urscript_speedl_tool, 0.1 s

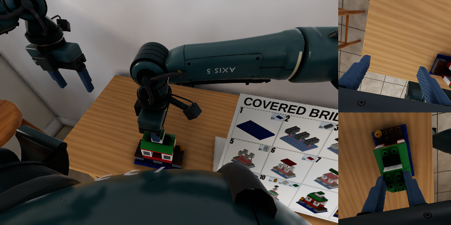R -31 357 228, -1 100 1, -21 1 -98, 31. L -274 293 348, 0 100 -1, 98 0 -21, 80. Base. Head 22 50. Camera 513, 0 77 64, 100 0 0

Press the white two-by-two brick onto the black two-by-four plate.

speedl(in_tool([0.000, 0.000, -0.010, 0.00, 0.00, 0.00]), a=5) # right
rq_move(255) # right
speedl(in_tool([0.000, 0.000, 0.000, 0.00, 0.00, 0.00]), a=5) # left
rq_move(71) # left
set_base([0.000, 0.000, 0.00])
set_head([0.00, 0.00])
